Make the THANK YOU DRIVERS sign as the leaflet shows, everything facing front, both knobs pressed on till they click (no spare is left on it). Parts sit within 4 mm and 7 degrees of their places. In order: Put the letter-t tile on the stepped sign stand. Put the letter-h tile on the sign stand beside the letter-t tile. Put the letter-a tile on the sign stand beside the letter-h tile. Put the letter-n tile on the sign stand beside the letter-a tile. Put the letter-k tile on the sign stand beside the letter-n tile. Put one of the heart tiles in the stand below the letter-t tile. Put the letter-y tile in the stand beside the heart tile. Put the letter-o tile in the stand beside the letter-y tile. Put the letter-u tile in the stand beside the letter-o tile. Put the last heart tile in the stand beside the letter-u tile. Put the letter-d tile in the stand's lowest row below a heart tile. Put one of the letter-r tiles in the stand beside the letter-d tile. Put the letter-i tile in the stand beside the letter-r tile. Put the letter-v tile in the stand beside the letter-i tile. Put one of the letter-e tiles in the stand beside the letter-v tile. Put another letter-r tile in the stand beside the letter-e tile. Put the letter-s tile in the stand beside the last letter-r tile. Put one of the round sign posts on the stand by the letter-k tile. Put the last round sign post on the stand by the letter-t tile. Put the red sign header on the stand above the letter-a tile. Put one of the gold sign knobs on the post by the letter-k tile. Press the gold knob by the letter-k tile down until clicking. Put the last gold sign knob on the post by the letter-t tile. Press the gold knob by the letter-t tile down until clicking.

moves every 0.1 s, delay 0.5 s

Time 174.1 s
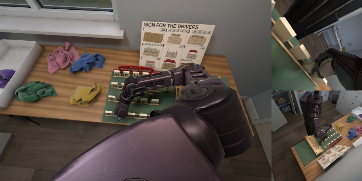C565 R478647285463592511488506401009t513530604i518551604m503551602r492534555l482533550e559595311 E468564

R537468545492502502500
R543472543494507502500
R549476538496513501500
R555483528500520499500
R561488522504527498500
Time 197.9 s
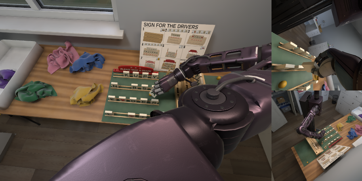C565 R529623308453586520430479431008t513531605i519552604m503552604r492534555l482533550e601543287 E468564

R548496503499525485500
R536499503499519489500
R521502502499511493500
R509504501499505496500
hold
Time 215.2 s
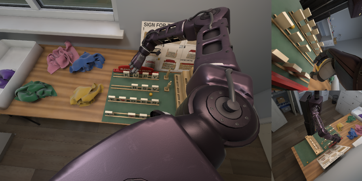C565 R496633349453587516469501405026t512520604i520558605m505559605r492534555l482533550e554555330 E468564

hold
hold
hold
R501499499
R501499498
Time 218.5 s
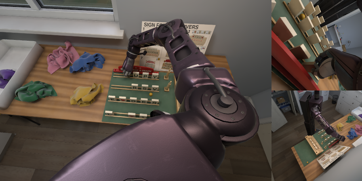C565 R485648354464593510488506401009t513530604i518552603m503551602r492534555l482533550e533565332 E468564

R502485497500502502500
R505480494499503504500
R512476489497506510500
R518475483495510516500
R525477476495513522500
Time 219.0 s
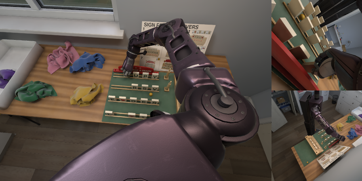C565 R485647354464593510488506401008t512531604i518552604m503552602r492534555l482533550e533565332 E468564

R530479470497515526500
R533480467500516528500
R535481466502517526500
R539482465503520521500
R542483464502522515500
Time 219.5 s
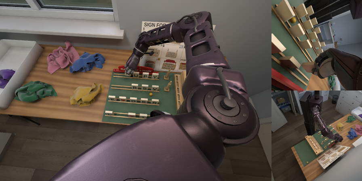C565 R489638350452587511478500402008t512531604i518552604m503552602r492534555l482533550e550559331 E468564

R546484462500525510500
R549485461497527506500
R550486460495528504500
R550486460494527502500e525472439
R549488459491524499500e519471437
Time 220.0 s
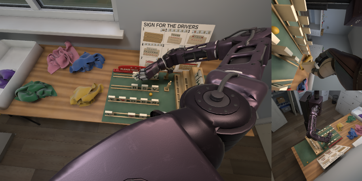C565 R507625332425557535449485415008t512531604i518552604m503552602r492534555l482533550e585557310 E468564

R546489457487521497500e509467445
R545492456483516492500
R543494457480511488500
R543495462479510484500
R543496468480512480500
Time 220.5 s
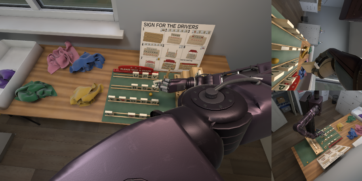C565 R534618312446555564417475451008t512531604i518552604m503552602r492534555l482533550e603541282 E468564

R543498479484515477500
R541500487488518474500
R534503495491517476500
R526504500494514480500
R516505502497508487500
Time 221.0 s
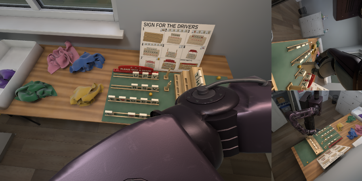C565 R559614290477582553403484483008t512531604i518552604m503552602r492534555l482533550e601519262 E468564

R508504502499504493500
hold
hold
R498500500
hold
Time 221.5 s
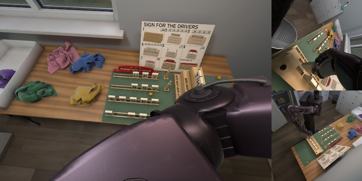C565 R579616284524590537403522511008t512531604i518552604m503552602r492534555l482533550e595506254 E468564

hold
R499503502
R500506503501499500500
R500507503
R500507502501499501500
R499506501
R498504501
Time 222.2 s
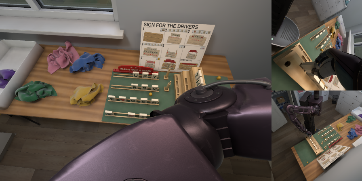C565 R581617284528589536404525512008t512531604i518552604m503552602r492534555l482533550e595507251 E468564

R497502500
R496501499
R497500499500500501500
R500501499500500504500
R503502501498500508500
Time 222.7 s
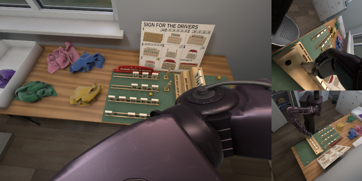C565 R581620286526589537404524511008t512531604i518552604m503552602r492534555l482533550e598511252 E468564

R505504503496500511500
R506506504496500510500
R505507503498500508500
R502504500499500505500
hold
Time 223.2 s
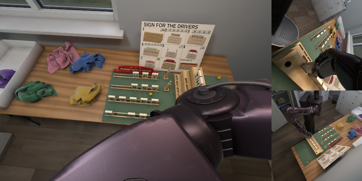C565 R581621285525589537403523511008t512531604i518552604m503552602r492534555l482533550e598512252 E468564

hold
hold
Rt500506498i500497499m500498499
Rt500502500i500499500m500499500
R499496501t500499500i500501500m500501500
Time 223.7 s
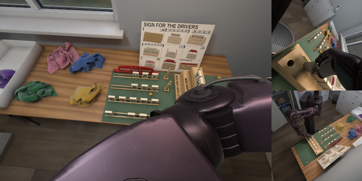C565 R583624286510594533401506510008t512531604i518552604m503552602r492534555l482533550e599515264 E468564

R498491501500499500500t500497500i500503500m500503500
R493486502500496502500t500496499i500504500m500504500
R486484503501492504500t500497500
R473487506502483507500t500494500m501501501
R460493509502474511500t500494501i501501501m501501502
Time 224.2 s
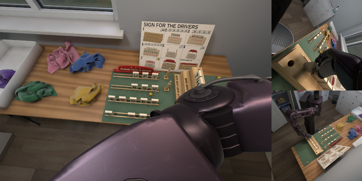C565 R583624286509594533401506511009t512530604i518552604m503552602r492534555l482533550e599515264 E468564

R448502514501465516500i501502501m502502502
R440509517499460519500i501502501
R435513518496457520500t500498500m501502501
R433514517495456519500
R432514514495458515500
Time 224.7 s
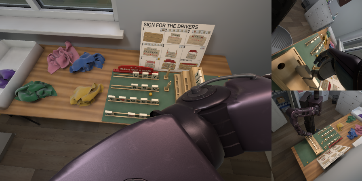C565 R577618288500594535400501497018t512526604i518556604m503556602r492534555l482533550e597510268 E468564

R433515509496462509500
R435518499502468500500
R436521489509475493500
R438522480517482488500e478561515
R442522475522487487500e469557516
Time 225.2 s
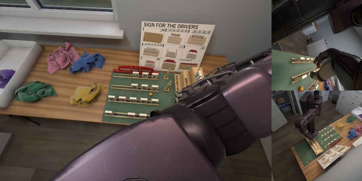C565 R545622295450586512432469433025t512520604i519558605m505558605r492534555l482533550e595528293 E468564

R450520477522490490500
R459520480519492493500
R473515488513495496500
R486509494507498498500
R495505497503499499500
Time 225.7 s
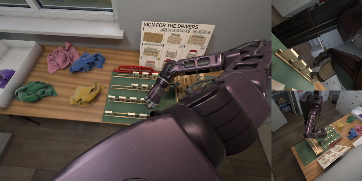C565 R511632292453588489476476406026t512520604i519558605m505558605r492534555l482533550e589564304 E468564

hold
hold
hold
hold
hold
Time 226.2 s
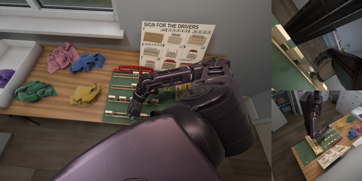C565 R494641284464593510488505401026t512520604i519558605m505558605r492534555l482533550e574585309 E468564

R499501499
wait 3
R500503500
R501507499
R500511499
R500513499
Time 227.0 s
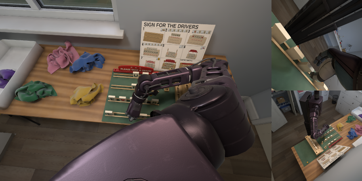C565 R493642284464593510488506401026t512520604i519558605m505558605r492534555l482533550e573586309 E468564

R500512499501500500500
R499508500
R499504500
hold
hold
hold
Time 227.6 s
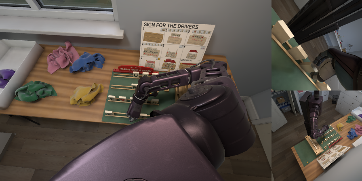C565 R494646284464593510488506401026t512520604i519558605m505558605r492534555l482533550e573587308 E468564

hold
hold
R498499500
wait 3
Rt500503500i499498500m499498500
Rt500506500i499496499m499496499
